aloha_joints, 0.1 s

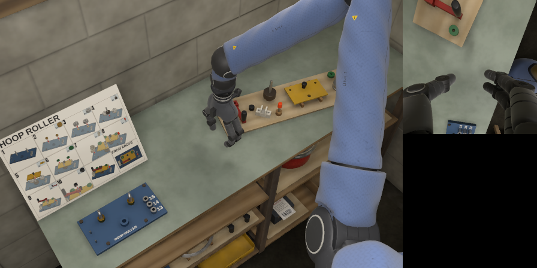R joints 16 132 -57 121 -41 19 -29, 303 -781 122, 0 1 -100, -67 75 0, 61, tips 0 -42 177, 15 41 178, -15 41 178. Torso joints 562. Base. Camera 376 228 1407, 0 -62 -79, -100 2 -2
[0.286, 2.300, -0.991, 2.113, -0.720, 0.325, -0.513, 0.40, 0.000, -0.042, 0.177, 0.015, 0.041, 0.178, -0.015, 0.041, 0.178, 0.562, 0.000, 0.000, 0.000]

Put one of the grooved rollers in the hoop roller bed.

[0.327, 2.343, -1.135, 2.083, -0.657, 0.351, -0.644, 0.40, 0.000, -0.043, 0.177, 0.015, 0.041, 0.178, -0.015, 0.041, 0.178, 0.562, 0.000, 0.000, 0.000]
